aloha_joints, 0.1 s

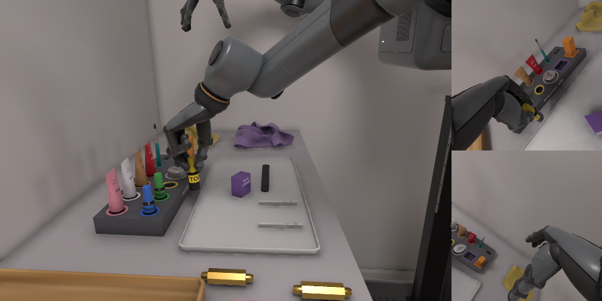R joints 81 53 -47 92 -116 91 -130, 603 -69 1176, 0 0 -100, 100 0 0, 96, tips 17 -13 122, 29 106 123, 6 107 125, -18 107 121. L joints 59 82 -85 114 45 -33 57, 583 263 893, -1 0 -100, -97 26 1, 6, tips 17 -36 123, 25 -62 125, 6 -56 124, -13 -42 57. Torso joints 674. Camera 428 842 1108, 14 -94 -31, -99 -13 -4
[1.023, 1.432, -1.490, 1.988, 0.788, -0.583, 0.989, 0.07, 0.017, -0.036, 0.123, 0.025, -0.062, 0.125, 0.006, -0.056, 0.124, -0.013, -0.042, 0.057, 1.413, 0.926, -0.822, 1.598, -2.028, 1.584, -2.276, 1.00, 0.017, -0.013, 0.122, 0.029, 0.106, 0.123, 0.006, 0.107, 0.125, -0.018, 0.107, 0.121, 0.674]

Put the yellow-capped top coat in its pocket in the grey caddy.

[1.086, 1.291, -1.478, 1.885, 0.832, -0.652, 0.980, 0.00, 0.019, -0.048, 0.119, 0.024, -0.055, 0.123, 0.006, -0.052, 0.122, -0.013, -0.042, 0.056, 1.414, 0.926, -0.821, 1.597, -2.026, 1.586, -2.276, 1.00, 0.017, -0.013, 0.122, 0.029, 0.106, 0.124, 0.006, 0.107, 0.125, -0.018, 0.107, 0.121, 0.673]
